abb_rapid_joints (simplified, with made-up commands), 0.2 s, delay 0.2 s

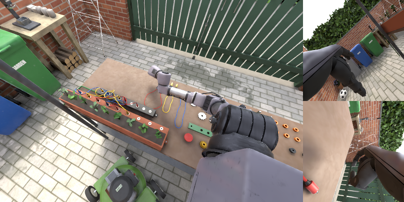R joints -8 42 85 -12 -39 19, 460 -651 78, 7 -67 -74, 99 -4 13, 5, tips 16 32 108, 22 61 110, 5 44 74, -11 40 66, -27 37 59. L joints -30 24 129 1 -27 15, 416 322 138, 55 1 -83, -82 16 -54, 96, tips 15 12 123, 26 -105 124, 5 -106 125, -16 -106 122, -40 -102 103. Torso joints 526. Base. Head -63 60. Camera 190 -59 782, 23 -44 -87, -89 -45 0
T_ROB_R: MoveAbsJ [-7.8,42.1,85.1,-12.0,-39.5,18.9], v10, fine, tool0;
T_ROB_R: g_MoveTo 5.4;
T_ROB_R: Set_thumb [15.6,31.8,108.3];
T_ROB_R: Set_index [22.1,60.7,109.7];
T_ROB_R: Set_middle [5.0,43.6,74.0];
T_ROB_R: Set_ring [-11.3,40.1,65.9];
T_ROB_R: Set_little [-27.0,37.4,59.3];
T_ROB_L: MoveAbsJ [-30.0,24.1,128.7,1.5,-27.5,14.5], v10, fine, tool0;
T_ROB_L: g_MoveTo 96.0;
T_ROB_L: Set_thumb [15.0,12.0,123.1];
T_ROB_L: Set_index [25.9,-105.4,124.4];
T_ROB_L: Set_middle [5.0,-106.2,125.3];
T_ROB_L: Set_ring [-16.1,-106.3,121.7];
T_ROB_L: Set_little [-39.7,-102.0,103.2];
Set_torso [526.0];
Set_base [0.0,0.0,0.0];
Set_head [-63.0,60.2];

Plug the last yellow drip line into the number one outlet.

T_ROB_R: MoveAbsJ [-7.5,42.1,85.0,-12.0,-39.4,18.7], v300, fine, tool0;
T_ROB_R: Set_thumb [15.6,32.2,108.2];
T_ROB_R: Set_index [22.4,60.3,109.5];
T_ROB_R: Set_middle [5.0,43.9,73.8];
T_ROB_R: Set_ring [-11.4,39.9,65.8];
T_ROB_R: Set_little [-27.3,38.0,59.1];
T_ROB_L: MoveAbsJ [-29.7,24.0,128.7,1.6,-27.6,14.3], v300, fine, tool0;
Set_base [-102.7,-5.0,0.1];
Set_head [-62.9,60.2];
